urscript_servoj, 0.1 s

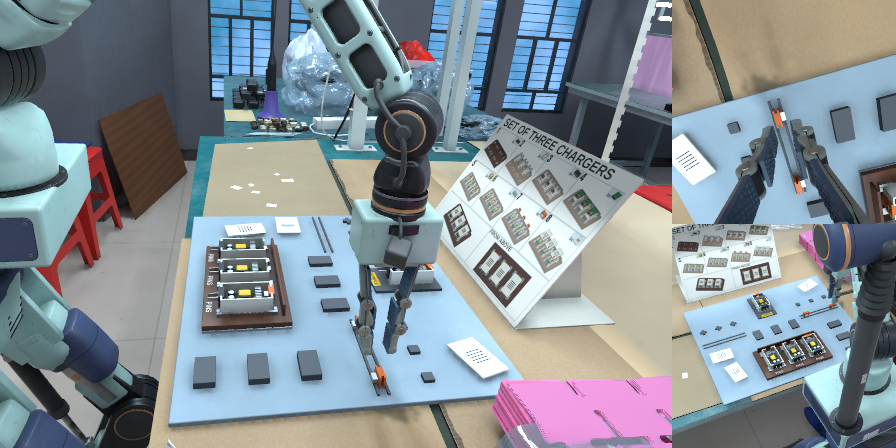R joints 16 44 -9 99 10 39 62, 502 -200 81, -1 0 -100, -100 4 1, 20. Torso joints 350. Base. Camera 290 -722 489, 24 88 -41, 97 -23 8
servoj([0.2802, 0.7600, -0.1613, 1.7192, 0.1762, 0.6857, 1.0777])
rq_move(218)
set_torso([0.350])
set_base([0.000, 0.000, 0.0000])

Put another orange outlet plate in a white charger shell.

servoj([0.2917, 0.7859, -0.1595, 1.6948, 0.1783, 0.6753, 1.0676])
